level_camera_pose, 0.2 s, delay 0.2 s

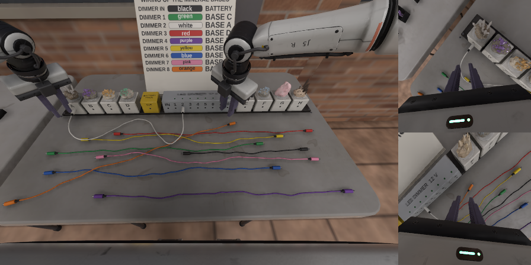R 101 396 407, 5 97 23, 67 14 -73, 26. L -489 392 397, -29 95 12, 63 9 77, 26. Base. Head 0 53. Camera 510, 0 79 61, 100 0 0
R525599352505597523567514427026 L378598349471595512563509577026 B500500500 E500500

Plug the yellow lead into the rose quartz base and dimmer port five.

R544600348517597516544507410026 L385599344470595506537506593026 E501500
